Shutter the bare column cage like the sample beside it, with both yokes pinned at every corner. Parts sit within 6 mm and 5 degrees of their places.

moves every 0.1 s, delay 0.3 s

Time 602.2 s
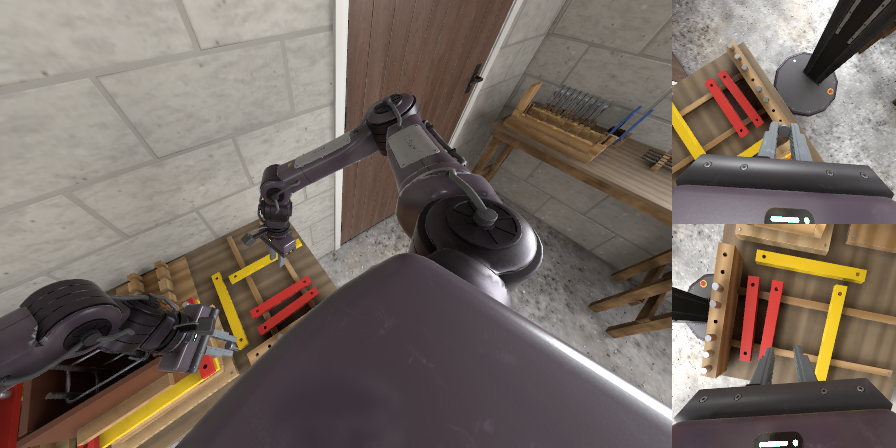C554 R457661335483596480423500564028e533556353 L444637271537593498495500400016e392541209

L456477467499488500500e507491451
L455480467500488500500e510496454
L454483467500487500500
L454485466499487500500
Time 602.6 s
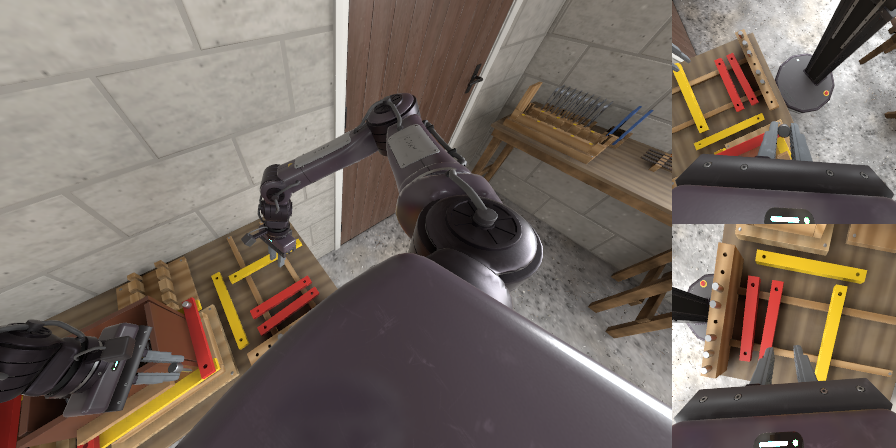C554 R457660335483596480423500564028e534556353 L427622259537593505512500401016e392534184

L453489465499486500500
L452492465500485500500
L451497466500484500500
L451503466499484501500
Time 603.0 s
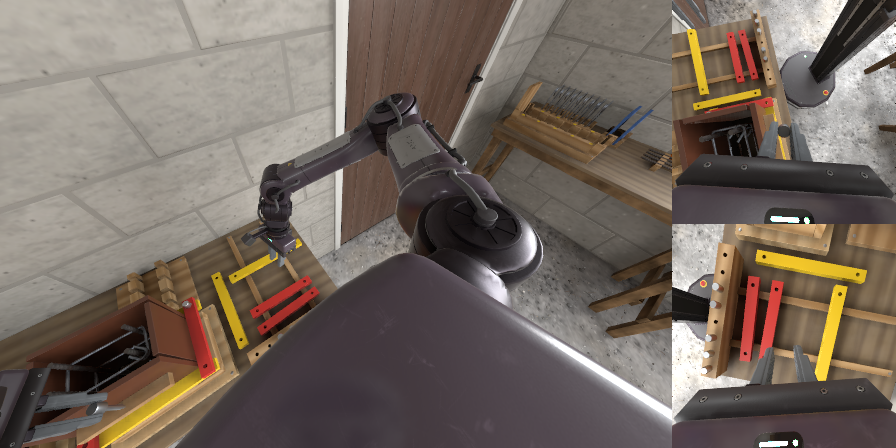C554 R457660335483596480423500564028e534556353 L407614244536592512531500405016e397534164

L452514470499482501500e504506493
L456526476499481501500e501506498
L465538487499482501500e497506503
L476546496500485501500
